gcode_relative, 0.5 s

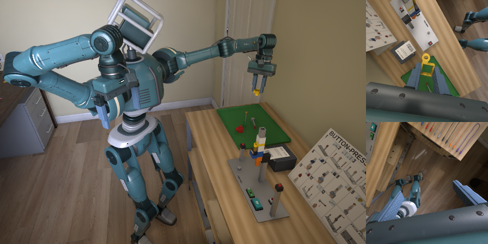R 328 -351 547, 0 0 -100, 0 -100 0, 110. L 513 277 401, 1 -17 -98, -100 3 -2, 26. Base. Camera 824 -741 916, -49 67 -56, 82 57 -4

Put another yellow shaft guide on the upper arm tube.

T2 G91 G1 X50.4 Y-81.5 Z-21.1 A-0.1 B0.4 C-20.2 S0.1
